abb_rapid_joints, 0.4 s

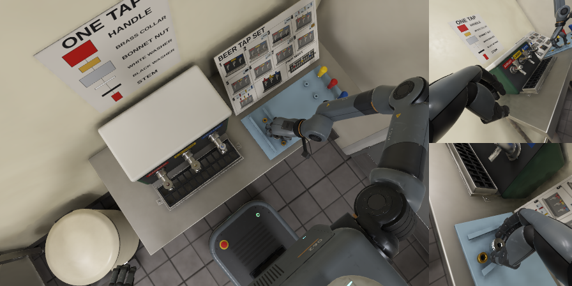R joints 45 76 -112 89 -93 -15 174, 377 -321 827, 0 -1 -100, 87 49 0, 27, tips 17 21 123, 25 66 125, 6 62 125, -13 40 67. L joints -40 41 9 93 -48 58 68, 330 371 976, 37 -39 -84, -61 59 -54, 22, tips 17 -27 123, 25 -66 124, 6 -66 125, -14 -66 121. Torso joints 842. Base. Camera 316 44 2107, 15 -13 -98, -65 -76 0
T_ROB_R: MoveAbsJ [45.5,75.9,-111.8,88.9,-92.9,-15.4,173.6], vmax, fine, tool0;
T_ROB_R: g_MoveTo 26.7;
T_ROB_R: Set_thumb [17.2,21.1,123.4];
T_ROB_R: Set_index [25.2,66.2,125.0];
T_ROB_R: Set_middle [5.6,62.5,125.1];
T_ROB_R: Set_ring [-13.1,40.2,66.6];
T_ROB_L: MoveAbsJ [-39.8,41.1,9.0,92.6,-48.4,58.0,68.5], vmax, fine, tool0;
T_ROB_L: g_MoveTo 22.0;
T_ROB_L: Set_thumb [16.5,-27.4,123.2];
T_ROB_L: Set_index [25.2,-66.0,124.5];
T_ROB_L: Set_middle [5.6,-65.8,124.9];
T_ROB_L: Set_ring [-14.3,-66.2,121.0];
Set_torso [842.5];
Set_base [0.0,0.0,0.0];

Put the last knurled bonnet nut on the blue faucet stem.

T_ROB_R: MoveAbsJ [45.5,75.8,-112.1,88.8,-93.2,-15.6,173.9], vmax, fine, tool0;
T_ROB_R: g_MoveTo 8.5;
T_ROB_R: Set_thumb [18.0,34.5,121.5];
T_ROB_R: Set_index [24.2,57.4,122.8];
T_ROB_R: Set_middle [5.6,57.9,122.7];
T_ROB_R: Set_ring [-13.1,40.2,63.6];
T_ROB_L: g_MoveTo 22.2;
T_ROB_L: Set_thumb [16.8,-26.8,122.9];
T_ROB_L: Set_index [24.8,-66.0,124.4];
T_ROB_L: Set_middle [5.6,-65.6,124.7];
T_ROB_L: Set_ring [-14.0,-65.9,121.0];
